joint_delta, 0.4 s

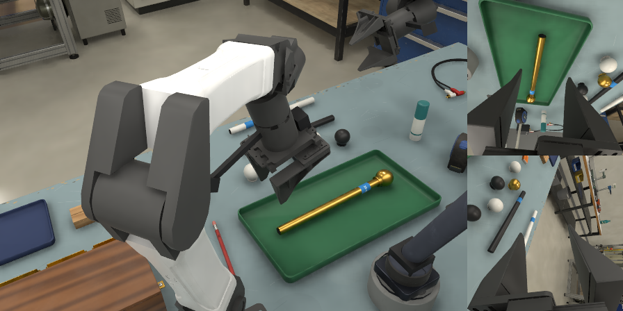R joints -14 21 92 76 20 2, 392 -219 190, 18 93 -33, 27 28 92, 60. L joints 52 -15 116 63 81 -37, 203 112 123, 3 -31 -95, 100 1 3, 60. Camera -239 373 614, 71 -31 -63, -46 -89 -7

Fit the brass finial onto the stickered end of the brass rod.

done
